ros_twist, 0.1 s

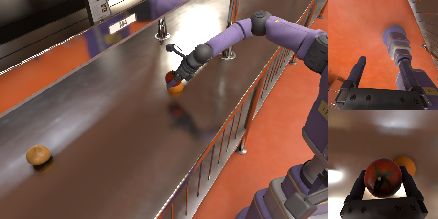R 437 -418 80, 56 -32 -77, -50 -87 0, 64. L 307 242 272, 0 0 -100, 0 -100 0, 68. Camera 576 364 665, -9 -72 -69, -99 16 -4

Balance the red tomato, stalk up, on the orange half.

right_twist: {linear: {x: -0.020, y: -0.068, z: -0.002}, angular: {x: 0.00, y: 0.00, z: 0.00}}
right_gripper: {position: 0.062}
left_twist: {linear: {x: 0.000, y: 0.000, z: 0.000}, angular: {x: 0.00, y: 0.00, z: 0.00}}
left_gripper: {position: 0.068}
